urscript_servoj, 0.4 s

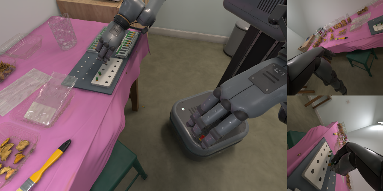R joints 20 57 -42 116 21 -38 4, 603 -169 801, 53 -15 -84, 55 81 21, 3, tips 16 36 123, 24 57 126, 6 54 124, -13 40 63. L joints 10 19 3 144 19 -115 17, 449 274 935, 0 0 -100, -100 0 0, 96, tips 17 13 122, 29 -106 123, 6 -107 125, -18 -107 121. Torso joints 557. Camera 652 367 1206, -24 -58 -78, -93 37 1
servoj([0.3447, 0.9942, -0.7299, 2.0324, 0.3629, -0.6623, 0.0706]) # right
rq_move(247) # right
set_thumb([0.016, 0.036, 0.123]) # right
set_index([0.024, 0.057, 0.126]) # right
set_middle([0.006, 0.054, 0.124]) # right
set_ring([-0.013, 0.040, 0.063]) # right
servoj([0.1815, 0.3377, 0.0503, 2.5094, 0.3279, -2.0107, 0.2998]) # left
rq_move(0) # left
set_thumb([0.017, 0.013, 0.122]) # left
set_index([0.029, -0.106, 0.123]) # left
set_middle([0.006, -0.107, 0.125]) # left
set_ring([-0.018, -0.107, 0.121]) # left
set_torso([0.557])

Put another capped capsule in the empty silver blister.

servoj([0.2909, 1.1635, -0.6434, 2.1452, 0.6517, -0.7450, 0.1602]) # right
rq_move(255) # right
set_thumb([0.017, 0.039, 0.123]) # right
set_index([0.024, 0.052, 0.124]) # right
